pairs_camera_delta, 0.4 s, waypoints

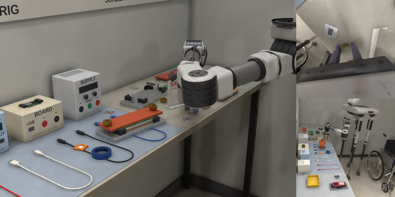R 161 38 1417, 0 95 32, -61 -25 75, 32. Base. Camera 524, -1 -94 -33

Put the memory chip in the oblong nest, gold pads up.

position x=+0 y=+9 z=+3 rotation rx=+0.2 ry=-0.1 rz=+0.2 grip=-6 | base forward=+0 left=+0 turn_left=+0.0
